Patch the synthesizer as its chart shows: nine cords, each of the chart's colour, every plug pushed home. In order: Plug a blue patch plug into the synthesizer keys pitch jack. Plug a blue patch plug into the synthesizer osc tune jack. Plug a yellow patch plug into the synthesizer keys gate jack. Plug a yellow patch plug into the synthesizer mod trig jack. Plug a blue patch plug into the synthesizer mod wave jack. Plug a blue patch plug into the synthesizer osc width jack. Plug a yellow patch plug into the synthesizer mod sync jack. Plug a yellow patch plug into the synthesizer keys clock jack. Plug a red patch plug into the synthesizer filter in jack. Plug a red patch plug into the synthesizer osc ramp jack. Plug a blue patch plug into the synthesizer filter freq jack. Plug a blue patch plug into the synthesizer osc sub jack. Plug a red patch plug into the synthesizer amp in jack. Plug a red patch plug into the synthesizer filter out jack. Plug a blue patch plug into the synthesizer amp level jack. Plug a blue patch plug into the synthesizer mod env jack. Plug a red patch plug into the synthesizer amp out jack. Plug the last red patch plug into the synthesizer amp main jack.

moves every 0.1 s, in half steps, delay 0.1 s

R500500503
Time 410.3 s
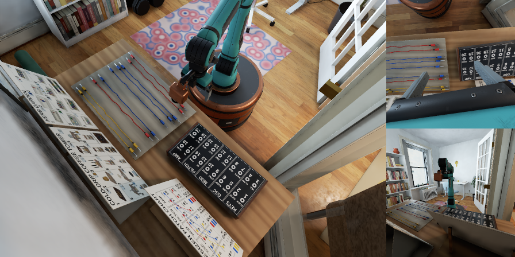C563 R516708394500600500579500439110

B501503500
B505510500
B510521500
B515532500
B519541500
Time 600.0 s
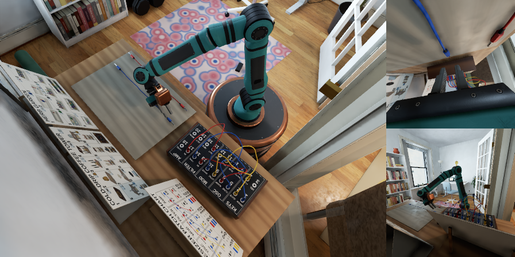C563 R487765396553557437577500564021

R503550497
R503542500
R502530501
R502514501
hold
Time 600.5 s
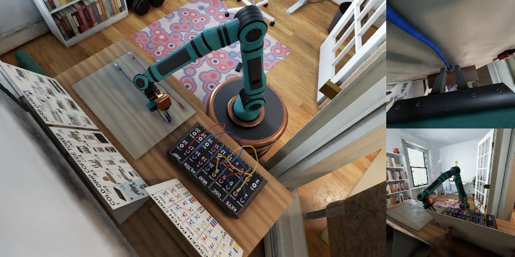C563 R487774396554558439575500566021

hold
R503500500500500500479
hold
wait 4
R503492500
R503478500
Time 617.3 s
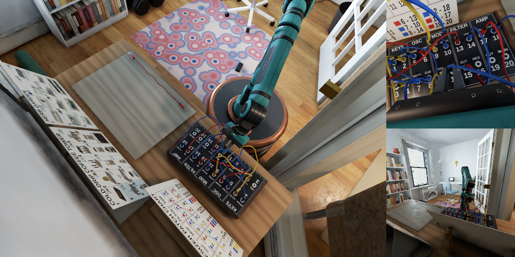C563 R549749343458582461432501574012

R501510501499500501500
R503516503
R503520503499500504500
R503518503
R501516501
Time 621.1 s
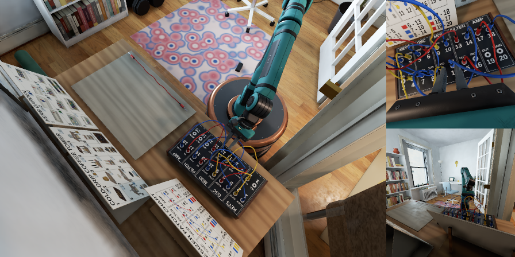C563 R554736348456578455435506576021

R468374554484532476500
R443414585493546461500
R430460602498552452500
R426494605503552448500
R429518601505550447500
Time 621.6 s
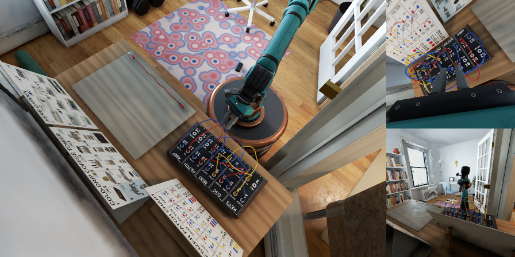C563 R544715363463584461464526589021

R430532598504548446500
R432538595503546445500
R433546592502544444500
R436554587500542442500
R439560585499542440500
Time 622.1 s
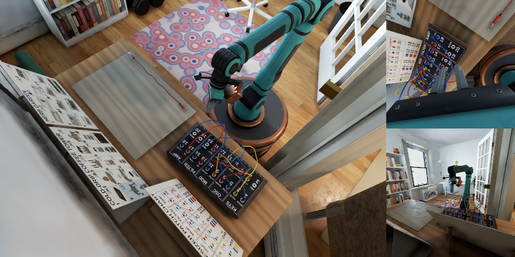C563 R529722384490595470510531595021

R438566586495540438500
R439570587491538436500
R439578587488536434500
R439582586484536433500
R443588579483534434500
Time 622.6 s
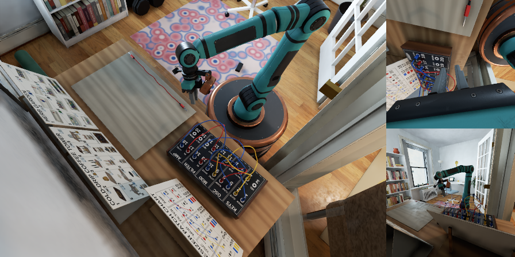C563 R515737403526588461550522584021

R450592570481530438500
R464592558483524445500
R474590546485518452500
R482574533490512463500
R487554521493508473500
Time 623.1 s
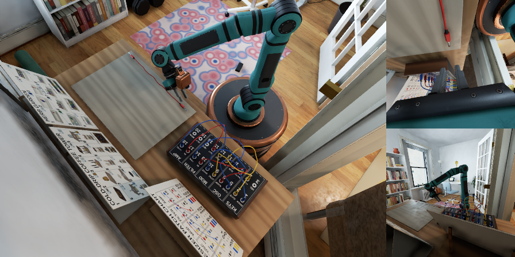C563 R505757416551564442572505569021

R495530511495504485500
R500514506498502493500
hold
hold
hold
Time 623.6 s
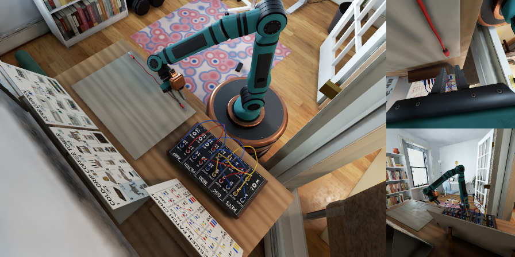C563 R504763419555557439574500567021

R501514499501500501500
R501530496
R501544493501502501500
R501548496
R503540497501500501500
R503530500
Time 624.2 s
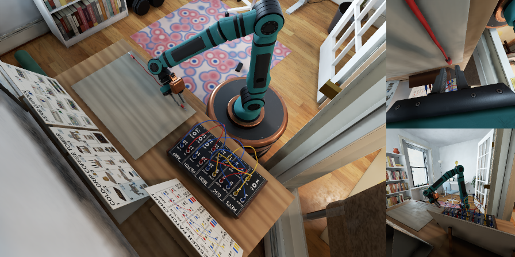C563 R503771418555558439574500567021

hold
R501504501
hold
R503502500501500501479
hold
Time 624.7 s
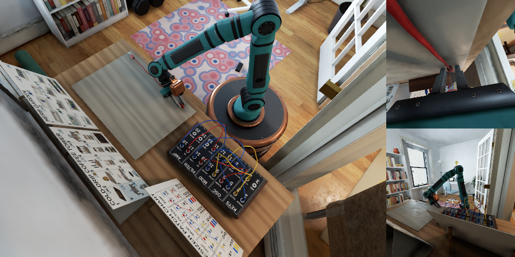C563 R503774418555558440574500567021

hold
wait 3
R503490500
R503476500
R504446496502502504500
R505416494503504508500
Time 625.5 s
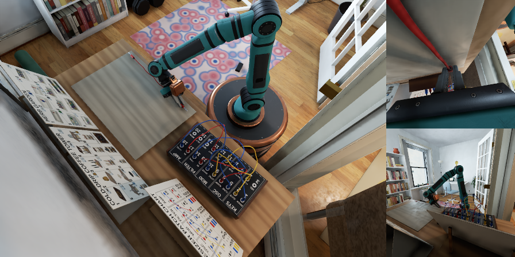C563 R503772417554559440574500567012

R509384487508508515500
R513364479515516519500
R519360469528534514500
R527370460537554502500
R532394456541572488500
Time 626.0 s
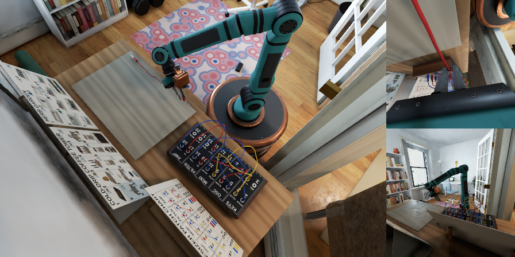C563 R505749414542570442581501559012

R536418456540584480500
R536438459535592472500
R536450460530594469500
R535462462524596469500
R535468463519598467500
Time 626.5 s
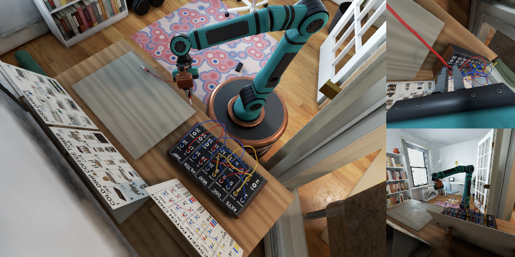C563 R513729403517583447596473489012

R536470464514598469500
R536472465509598467500
R535474465504598467500
R534478466500598466500
R532478465496598465500
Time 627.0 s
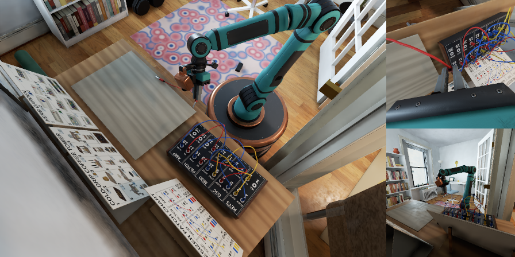C563 R521724395499586449552457426012

R530480464491598464500
R526482463486596463500
R525486462482596461500
R519490460479594458500
R516494458477594458500
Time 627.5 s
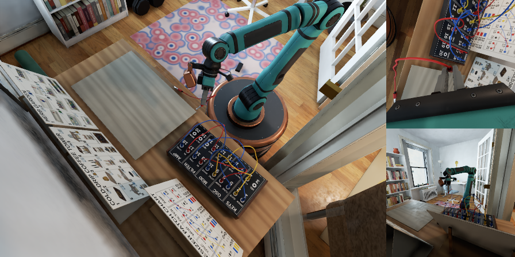C563 R526720386485584448475446420012

R510500457475592456500
R503506454474590455500
R493516451473588451500
R485524447473588451500
R481534448472588449500
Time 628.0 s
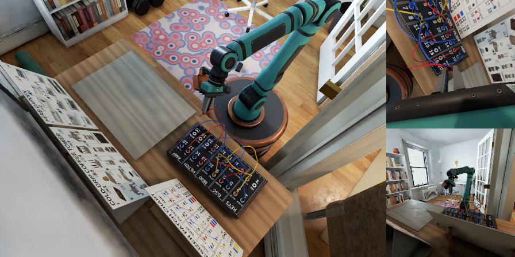C563 R527722376476581446415456471012

R483546453473586450500
R489566465476582450500
R495582478481574453500
R500588490488556464500
R503582497494536475500
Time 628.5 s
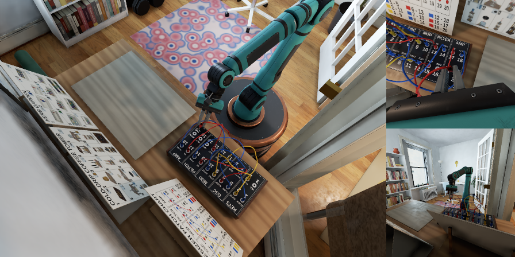C563 R524736367473581449407492536012

R509568496
R514552491499506494500
R524532481499502498500
R533512472
R541502465
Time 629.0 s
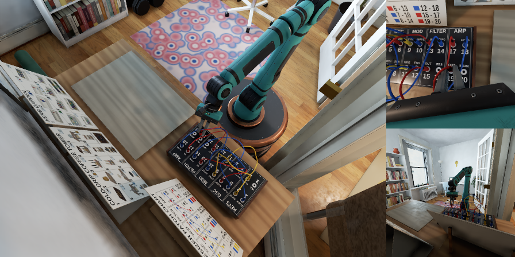C563 R527749364474583450411500546012

R537498467
R520498483
R499496503
R480494522
R471492531
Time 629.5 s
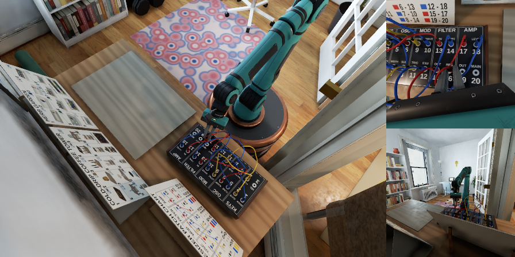C563 R531749360474583450411500546012

R474494527
R482496518
R491498509
hold
hold
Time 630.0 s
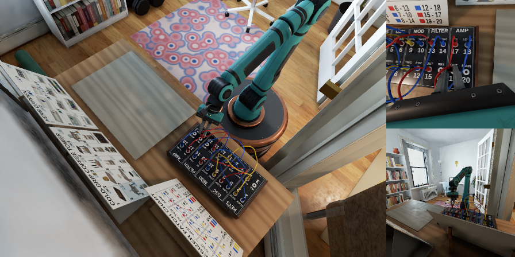C563 R526749364474583450411500546012

hold
hold
hold
hold
hold
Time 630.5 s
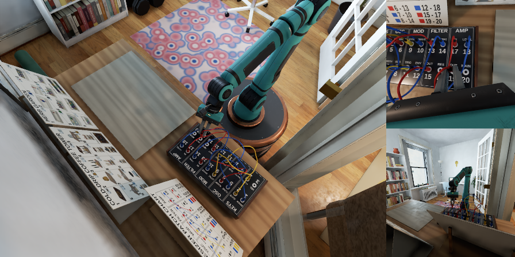C563 R526749364474583450411500546012

hold
hold
hold
hold
hold
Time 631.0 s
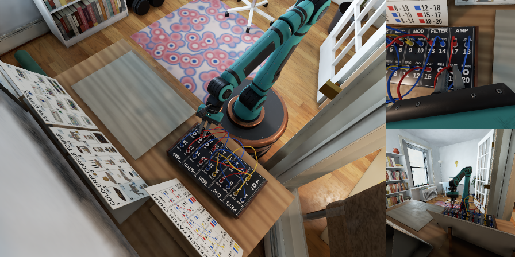C563 R526749364474583450411500546012

hold
hold
hold
hold
hold
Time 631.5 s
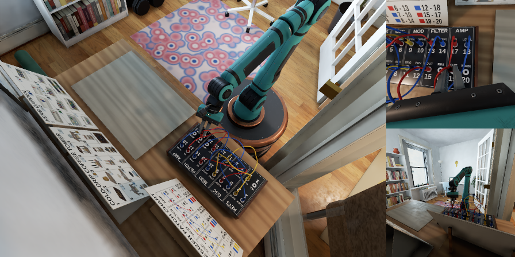C563 R526749364474583450411500546012

hold
hold
hold
hold
hold
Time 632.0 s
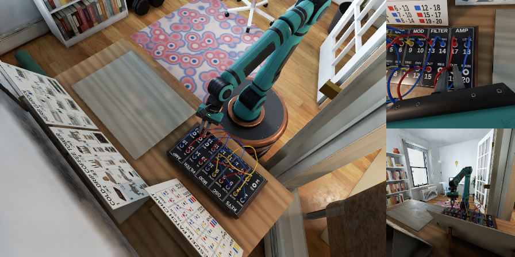C563 R526749364474583450411500546012

hold
hold
hold
hold
hold
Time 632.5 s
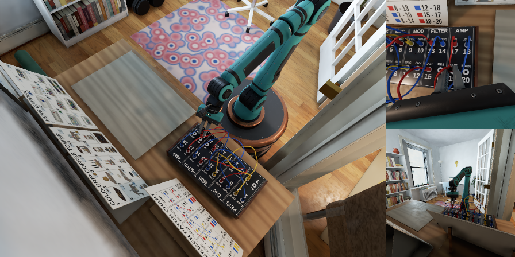C563 R526749364474583450411500546012

hold
hold
hold
hold
hold
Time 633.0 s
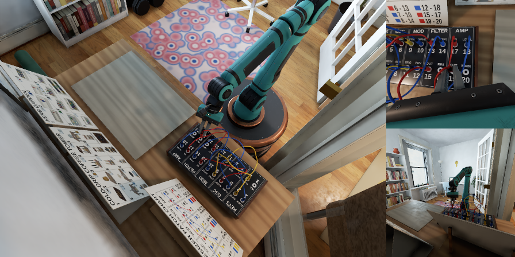C563 R526749364474583450411500546012

hold
hold
hold
hold
hold
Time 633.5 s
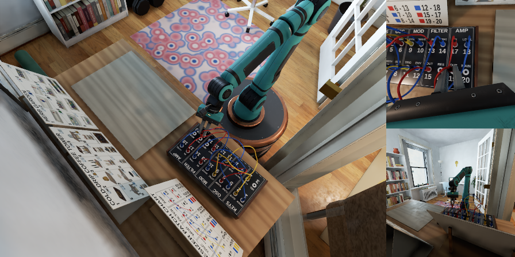C563 R526749364474583450411500546012

hold
hold
hold
hold
hold
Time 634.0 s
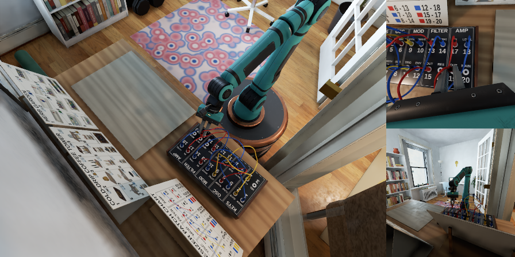C563 R526749364474583450411500546012

hold
hold
hold
hold
hold
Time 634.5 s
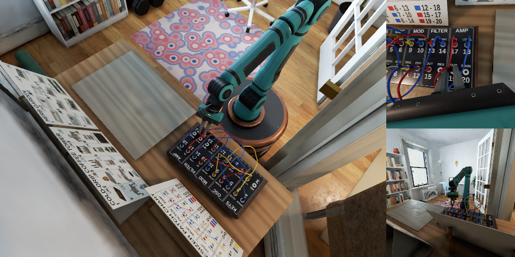C563 R526749364474583450411500546012

hold
hold
hold
hold
hold
